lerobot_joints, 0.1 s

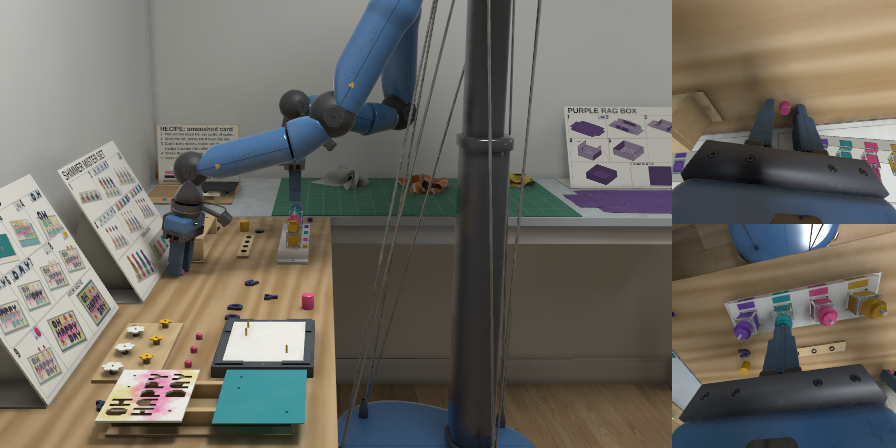R joints -34 -8 110 0 -102 34, 334 -44 124, 0 0 -100, -1 100 0, 0. L joints 2 21 55 4 -66 -23, 577 222 18, 16 -5 -99, 33 94 0, 27. Torso joints 816. Base. Camera 250 1959 536, -1 -97 -23, -100 1 1
{"right_j1.pos": -34.1, "right_j2.pos": -7.7, "right_j3.pos": 110.0, "right_j4.pos": -0.1, "right_j5.pos": -102.4, "right_j6.pos": 33.7, "right_grip.pos": 0, "left_j1.pos": 2.4, "left_j2.pos": 20.7, "left_j3.pos": 54.7, "left_j4.pos": 3.8, "left_j5.pos": -66.3, "left_j6.pos": -23.0, "left_grip.pos": 29, "t1.pos": 815.8, "forward.pos": 0.0, "left.pos": 0.0, "turn_left.pos": 0.0}

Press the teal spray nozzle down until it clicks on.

{"right_j1.pos": -34.1, "right_j2.pos": -7.7, "right_j3.pos": 108.8, "right_j4.pos": -0.1, "right_j5.pos": -101.1, "right_j6.pos": 33.6, "right_grip.pos": 0, "left_j1.pos": 2.4, "left_j2.pos": 20.8, "left_j3.pos": 54.6, "left_j4.pos": 3.8, "left_j5.pos": -66.3, "left_j6.pos": -23.1, "left_grip.pos": 29, "t1.pos": 815.8, "forward.pos": 0.0, "left.pos": -0.1, "turn_left.pos": 0.0}
